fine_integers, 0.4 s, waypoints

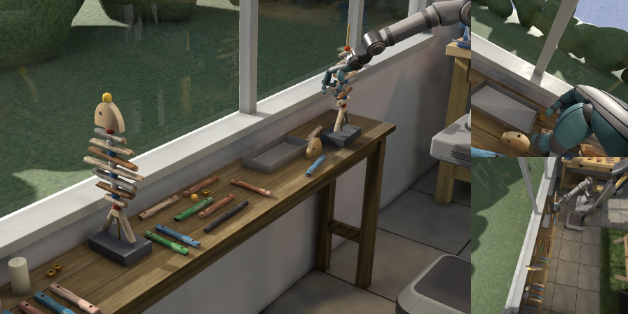R 491 318 237, 3 32 -95, 100 -9 0, 22, tips 13 16 104, 13 63 106, 5 37 62. Base. Camera -601 2101 957, 59 -69 -42, -76 -65 0
49132,31794,23691,-21367,-19595,-3483,2159,1276,1574,10428,1275,6321,10551,501,3664,6182,0,0,0

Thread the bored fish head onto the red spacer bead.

52874,33278,7867,-19944,-22172,-2111,2191,1293,1546,10430,1270,6221,10549,472,3684,6175,6,0,1
